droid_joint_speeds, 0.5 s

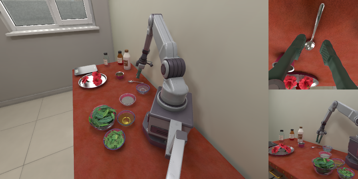R joints 60 59 91 29 30 78, 283 -382 833, 23 8 -97, -29 96 1, 29. Camera 30 380 1318, 28 -73 -62, -94 -35 0

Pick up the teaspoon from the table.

[-0.02, 0.18, -0.08, 0.10, -0.09, -0.09, 0.77]
